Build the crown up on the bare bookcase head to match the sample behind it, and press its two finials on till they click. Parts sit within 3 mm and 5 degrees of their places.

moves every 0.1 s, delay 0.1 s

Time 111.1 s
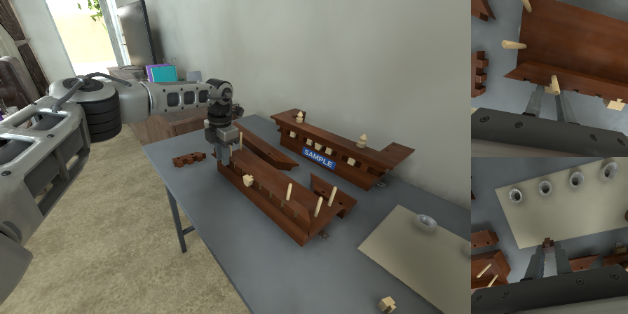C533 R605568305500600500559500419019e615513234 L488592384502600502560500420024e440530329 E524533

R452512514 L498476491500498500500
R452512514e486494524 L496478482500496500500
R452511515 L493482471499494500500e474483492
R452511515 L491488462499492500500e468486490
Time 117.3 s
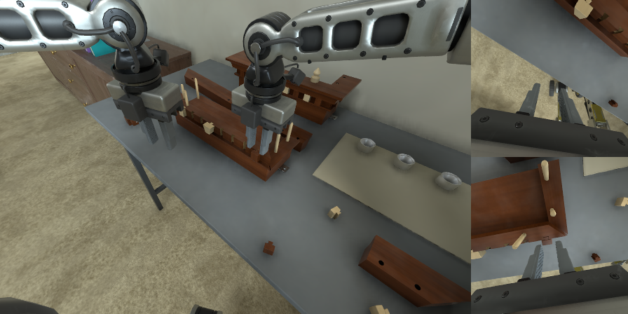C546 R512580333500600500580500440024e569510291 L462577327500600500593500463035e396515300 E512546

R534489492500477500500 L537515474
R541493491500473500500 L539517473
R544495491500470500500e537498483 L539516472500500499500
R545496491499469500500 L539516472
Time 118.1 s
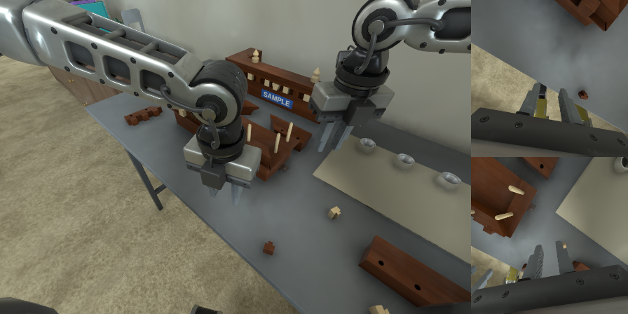C546 R549575325499600500598501522024e600511275 L496591303500600500593500463035e429514316 E512546

R533497493500477499500 L538516473
R523498495500484500500 L534514476
R514499497500490500500 L529512480
R506499499500495499500 L520508486
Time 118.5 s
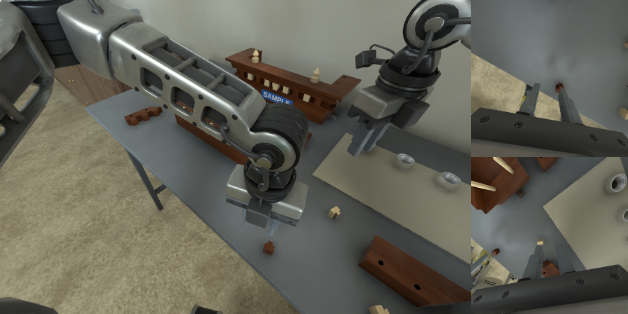C546 R560574323500600500589500546024e607513268 L511597293500600500593500463035e449518318 E512546

L512505491
R500500500500500500500 L505502496
hold
hold
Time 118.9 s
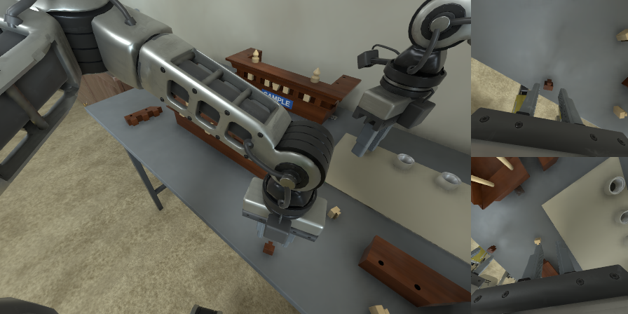C546 R560573323500600500588500547024e607513268 L515599290500600500593500463035e453519318 E512546

hold
L500500500
hold
R500500501
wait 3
L498503497
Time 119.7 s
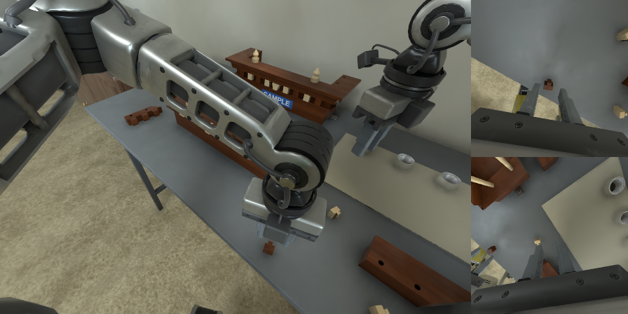C546 R560573323500600500588500547024e607513268 L515599290500600500593500463035e453519318 E512546

L497507494
L497513492500499500500
L497517493
L498519496
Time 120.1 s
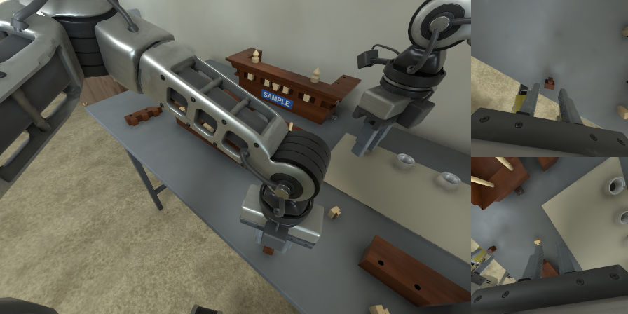C546 R560573323500600500588500547024e607513268 L514603288500600500593500464035e454522318 E512546

L499518498e506507500
L500513500
L500507501
L500503500
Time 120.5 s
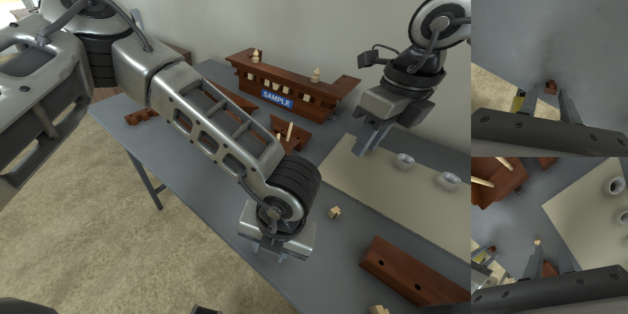C546 R560573323500600500588500547024e607513268 L513609287500600500593500464035e456524318 E512546

hold
hold
L500500500500500500465
hold
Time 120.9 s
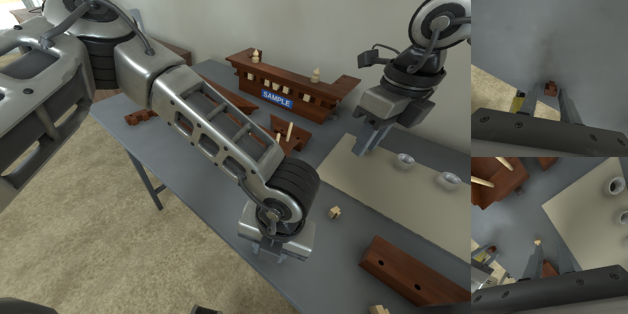C546 R560573323500600500588500547024e607513268 L513610287500600500593500464035e456524318 E512546

hold
hold
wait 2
R498504498 L500496500
R496509496500500500511 L499491501
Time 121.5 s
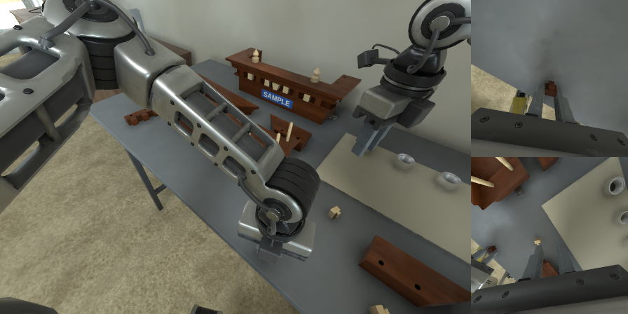C546 R560573323500600500588500547024e607513268 L513610287500600500593500464019e456524318 E512546

R493517493 L496485507
R491525490e499504503 L492480513500499500500
R488532488e499507504 L486476522
R486536486 L480475531500498500500
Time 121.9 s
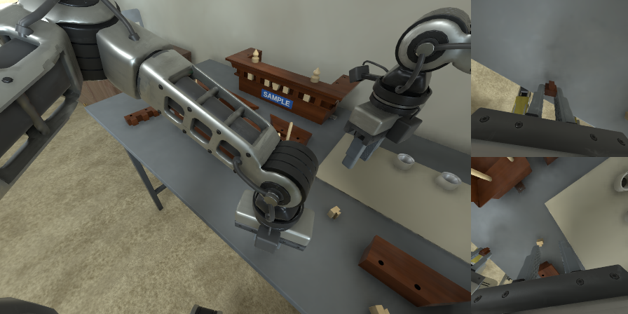C546 R557582319500600500588500547035e607516270 L511602291500600500593500464019e448519318 E512546

R487534487 L476476537500497500500
R489528489 L475476540500497501500
R492519492 L474476541500498501500
R496512495 L474476541500498500500
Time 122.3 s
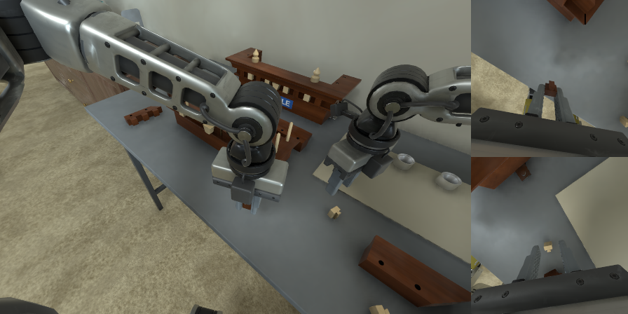C546 R551596314500600500588500547035e606521272 L500591308500600500595500468019e430514316 E512546

R498506498 L474476541500497500500
L474476541500497500500
L475477540500498501500
L474477540501498501500
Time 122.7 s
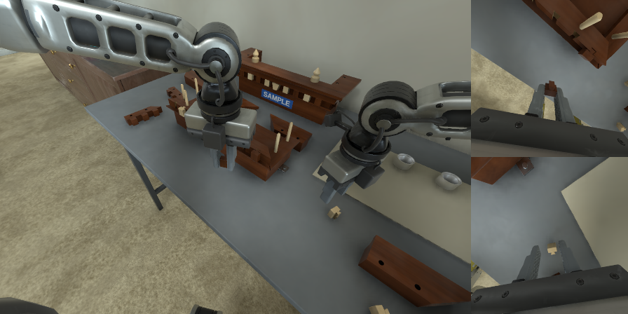C546 R550598313500600500588500547035e606522272 L488580326500600499596499472019e418513312 E512546

L474476541501497500500
L474476541500497500500e491494494
L475476541500497500500
L475476540
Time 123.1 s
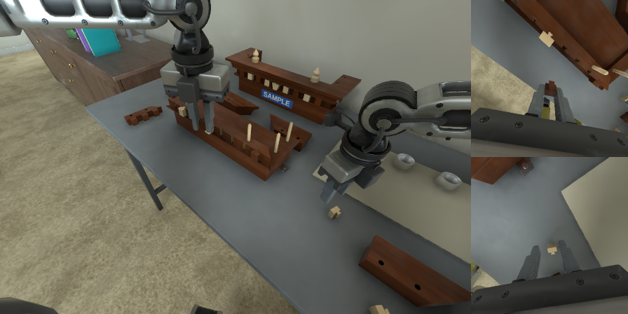C546 R551598313500600500588500547035e606522272 L477570344500600499597500475019e413511310 E512546

L477479536501498501500
L480482531501498501500
L486487522500498500500
L492492514500499500500
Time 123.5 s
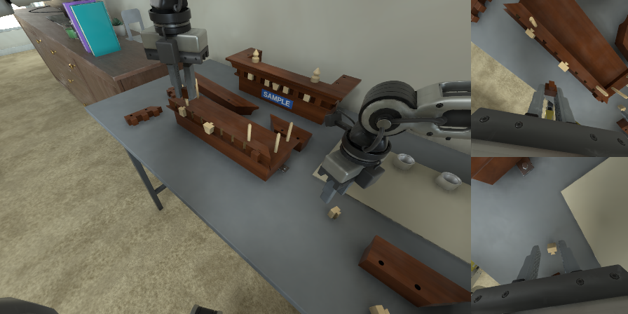C546 R551598313500600500588500547035e606522272 L467561359500600500598500479019e414510310 E512546

L497497507
hold
hold
hold
hold
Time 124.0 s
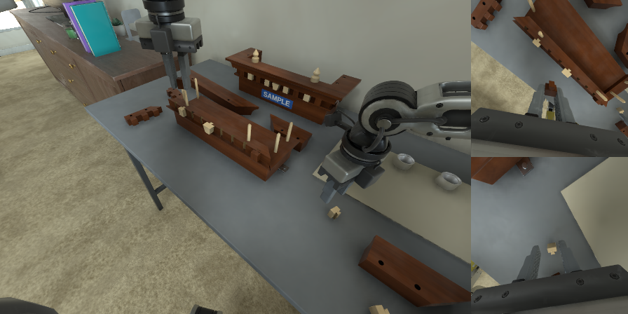C546 R551598313500600500588500547035e606522272 L466560361500600500598500479019e415510310 E512546

R502503496
R504506493
R504512492500501500500
R504518494
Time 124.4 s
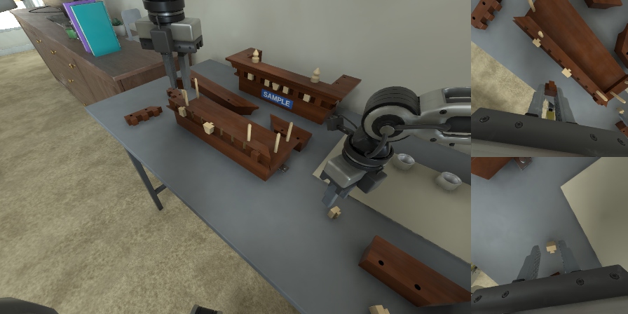C546 R552601311500600500588500547035e608523271 L466560361500600500598500479019e415510310 E512546

R502520496
R501518498
R500513500
R500507500
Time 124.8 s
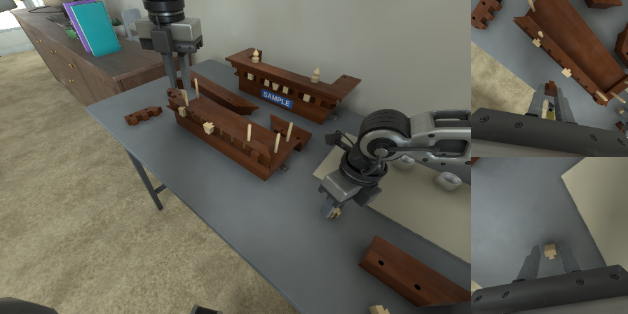C546 R552609310500600500588500547035e608527272 L466560361500600500598500479019e415510310 E512546

R500503500
hold
hold
R500500500500500500465
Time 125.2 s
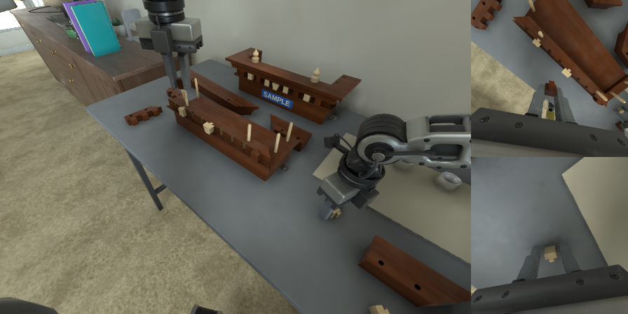C546 R552610310500600500588500547035e608527272 L466560361500600500598500479019e415510310 E512546

hold
hold
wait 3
R500496501 L495500500
R499492501500499500500 L489500501
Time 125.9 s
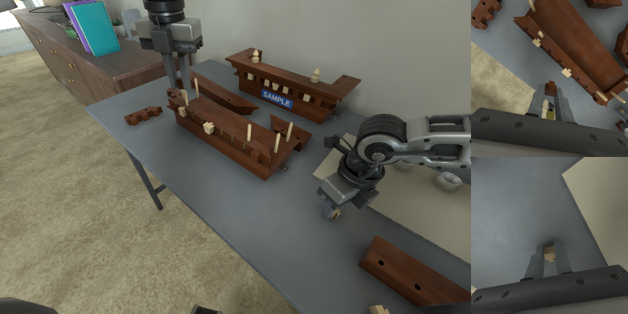C546 R552609310500600500588500547019e608527272 L466560361500600500598500479019e415510310 E512546

R494486503500494500500 L481500501
R489482506500489500500 L474500502
R482479511500482500500e486487512 L471500502
R477478514500475500500 L472500502
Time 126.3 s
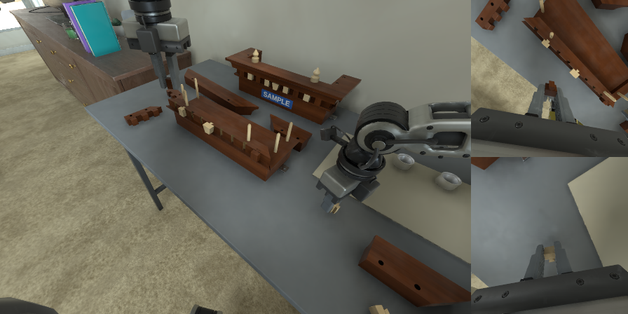C546 R549603312500600500582500557019e604523275 L457560362500600500598500479019e408512307 E512546

R473477516500470500500 L479500501
R470478517500468500500 L486500501
R469479518500468500500
R470479518500468500500 L498500500
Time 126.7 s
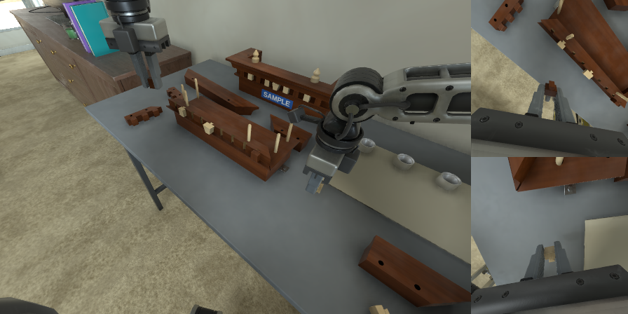C546 R537593319500600500548500588019e594520283 L448560362500600500598500479019e405512305 E512546

R470479518500467500500
R470479518500467500500
R469479518501467500500
R469478518501468501500
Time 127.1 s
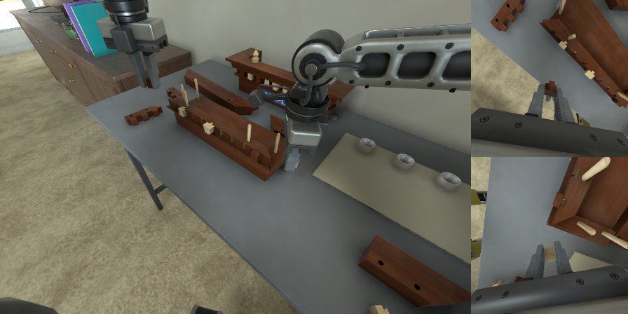C546 R523584327500600500500500600019e581518289 L448560362500600500598500479019e405512305 E512546

R470478518500468501500
R470479518500467500500
R470481517501468500500
R473484516501470500500
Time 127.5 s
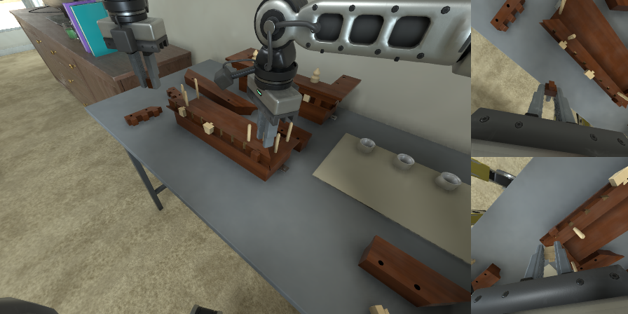C546 R510574335500600499453500588019e567517294 L448560362500600500598500479019e405512305 E512546

R479490513501476500500
R484499510500483500500
R490508506500490500500
R496515503500495500500
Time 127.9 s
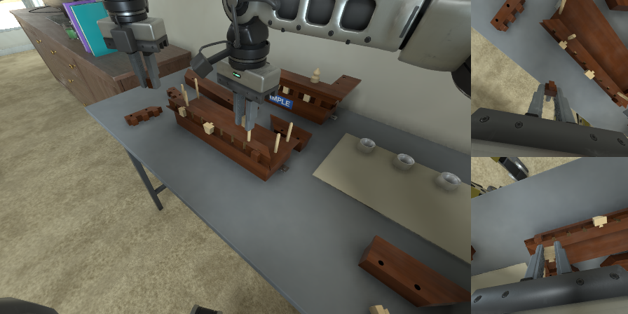C546 R501571340500600500427500569019e557519295 L448560362500600500598500479019e405512305 E512546

R499519501
R500520500
R500518500
R501515500
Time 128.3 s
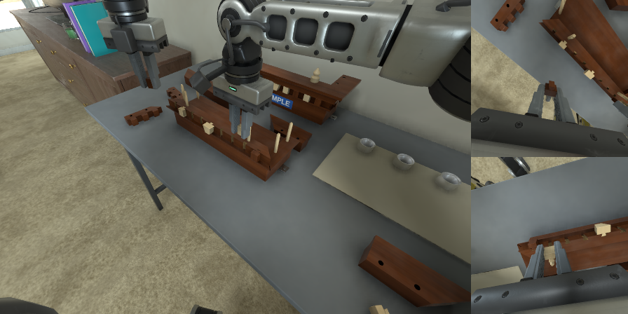C546 R500579340500600500425500567019e557523296 L448560362500600500598500479019e405512305 E512546

R501511500
R500507500
R500503500
hold
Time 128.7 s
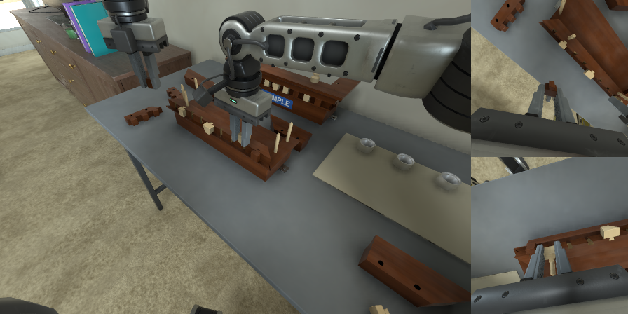C546 R500584340500600500425500567019e557525296 L448560362500600500598500479019e405512305 E512546

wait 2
R501501500
R501503499
R501505499500500501500
R500505500
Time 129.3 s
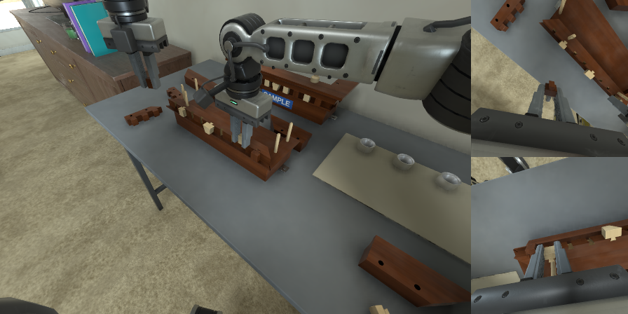C546 R501585340500600500425500567019e558525296 L448560362500600500598500479019e405512305 E512546

R500505500
R500505500
R500505500
R500505500
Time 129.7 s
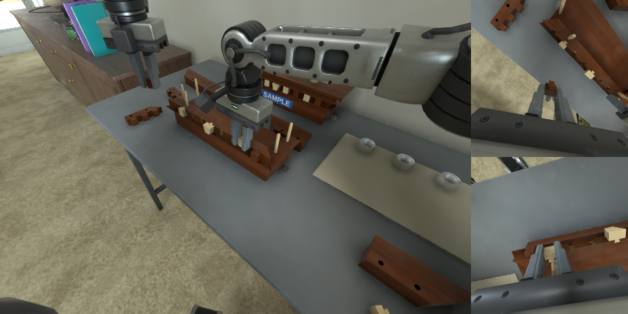C546 R501587340499600500425500567019e558527296 L448560362500600500598500479019e405512305 E512546

R500505500
R500505500e499499500
R500505500
R500505500
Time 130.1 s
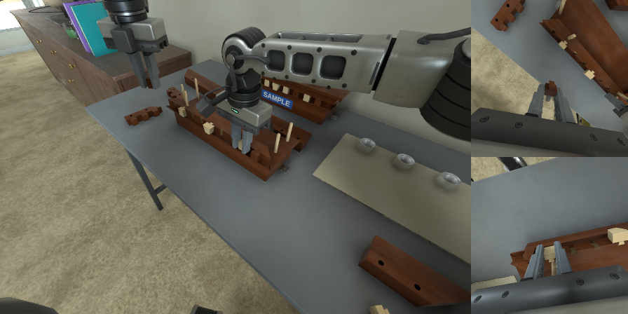C546 R501589340499600500425500567019e558527297 L448560362500600500598500479019e405512305 E512546

R500506500
R500505500
R500503500
hold
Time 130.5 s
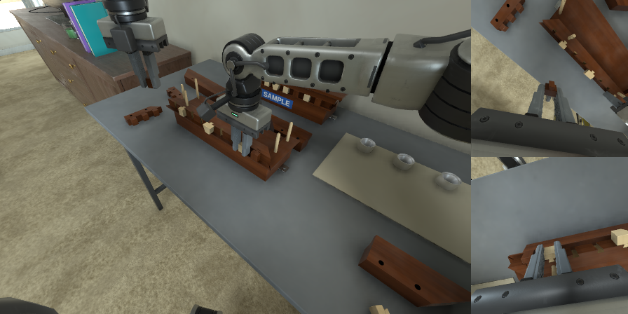C546 R501591340499600500425500567019e558528297 L448560362500600500598500479019e405512305 E512546

hold
R500501500499500500510
R500501500499500500505
hold
hold
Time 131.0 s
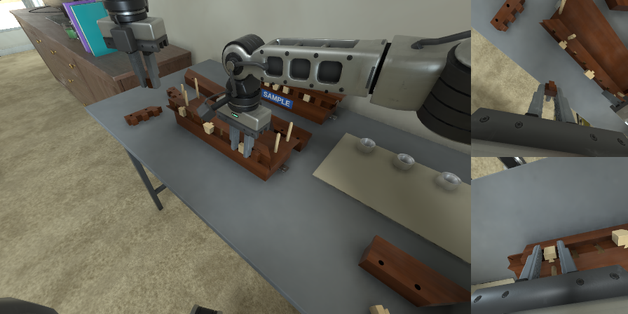C546 R501591340499600499426500567024e558528297 L448560362500600500598500479019e405512305 E512546

R500497500
R500493500
R500485500
R500477500
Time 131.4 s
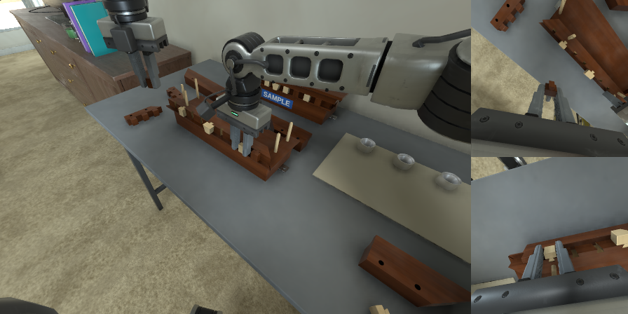C546 R501589340499600499425500567024e558526296 L448560362500600500598500479019e405512305 E512546

R501470500
R503466500
R508467498500502500500
R517473496500505500500
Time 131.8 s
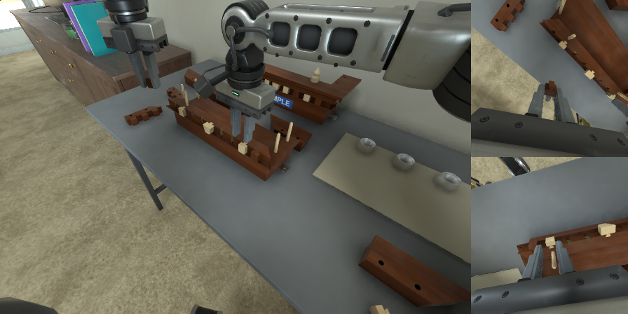C546 R502576340499600499426500567024e559519295 L448560362500600500598500479019e405512305 E512546

R529480494500507500500
R540487492500510499500
R545491491500512500500
R548492490500512500500
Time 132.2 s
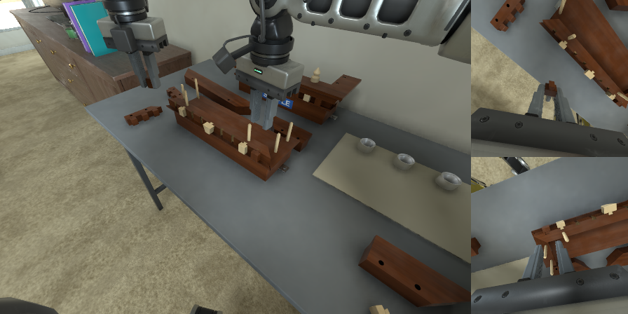C546 R516568337500600500435500576024e575515291 L448560362500600500598500479019e405512305 E512546

R549492490500512500500
R548493490499512499500e537493479
R548493490499512499500
R548492490500512499500
